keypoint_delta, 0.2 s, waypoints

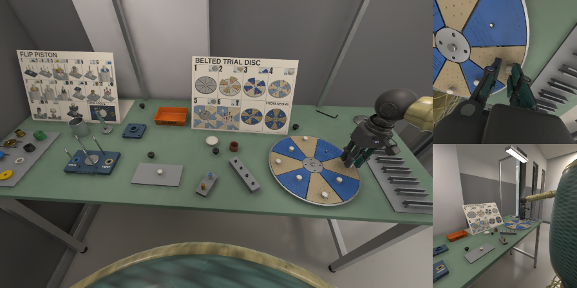R 473 542 437, 0 100 0, 100 0 0, 24. Base. Head 17 47. Camera 603, 0 73 69, 100 0 0

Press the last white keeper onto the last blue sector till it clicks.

R449493500500500498500500498 B500500500 E500500
